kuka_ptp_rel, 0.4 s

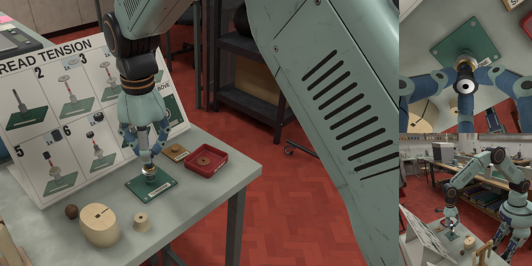R joints -2 37 83 0 52 146, 567 19 92, 1 0 -100, -81 -59 -1, 21, tips 0 -18 146, 16 9 147, -16 10 147. Torso joints 286. Base. Camera 35 195 527, 71 -40 -58, -50 -87 -1

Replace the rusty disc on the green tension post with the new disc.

PTP_REL {A1 0.09, A2 -0.02, A3 0.06, A4 0.22, A5 -0.10, A6 18.51}
GRIP(22.6)
SET_thumb({thumb_x 0.0, thumb_y -12.2, thumb_z 4.3})
SET_index({index_x 15.9, index_y 7.3, index_z 7.3})
SET_middle({middle_x -15.3, middle_y 9.6, middle_z 7.5})
